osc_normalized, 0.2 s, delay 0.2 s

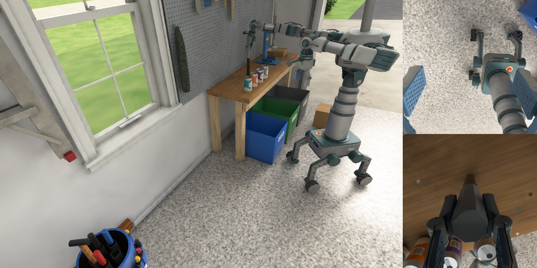R 534 -718 968, 12 -22 -97, -86 -50 1, 29. L 496 237 1019, 0 0 -100, 0 -100 0, 96. Base. Camera 1122 1362 1550, -2 -82 -57, -99 10 -9

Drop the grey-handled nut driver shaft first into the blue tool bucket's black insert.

[-0.002, 0.002, 0.117, 0.000, 0.000, 0.000, 1.00, 0.000, 0.000, 0.000, 0.000, 0.000, 0.000, -1.00, 0.000, 0.000, 0.000]
